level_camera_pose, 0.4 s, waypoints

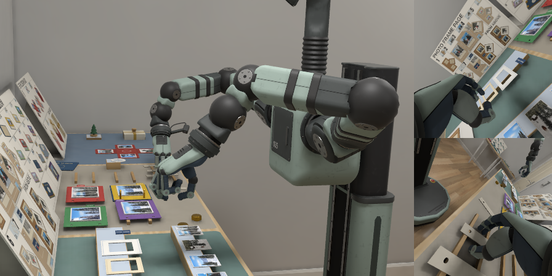R -116 452 1705, 0 100 0, 11 0 -99, 34, tips 13 16 105, 20 63 105, 5 63 105, -9 34 55. L -54 334 1049, -1 100 0, 98 1 22, 9, tips 15 -24 91, 15 -55 92, 5 -37 62, -8 -34 55. Base. Camera 469, 1 19 98, 100 -3 0
R471613676500600500511500401034t500500500i500500500m500500500r500500500 L487584512499600500598501522009t500500500i500500500m500500500r500500500 B500500500

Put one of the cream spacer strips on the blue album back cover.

R471613676500600500518500402031t500501500i500499500m500499500
